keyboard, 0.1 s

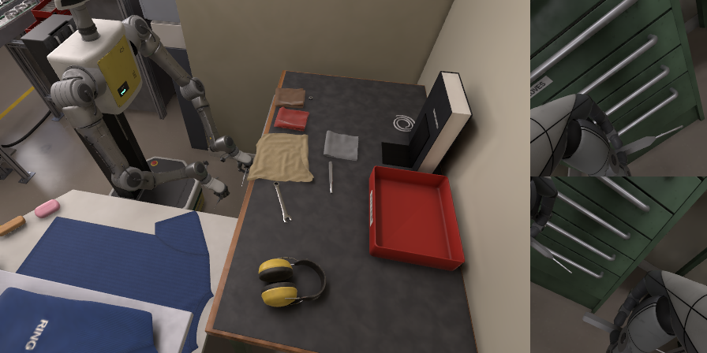R -252 1388 969, 1 100 3, 93 0 -36, 0, tips 17 37 122, 20 60 123, 7 48 69, -11 46 62. L -127 1397 1144, 0 100 -2, -98 0 19, 0, tips 18 -40 123, 19 -61 124, 7 -48 69, -11 -47 60. Base. Camera 1820, -1 78 62, 100 1 0

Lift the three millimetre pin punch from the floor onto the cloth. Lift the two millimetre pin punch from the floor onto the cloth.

R> r2 L> a1 r2
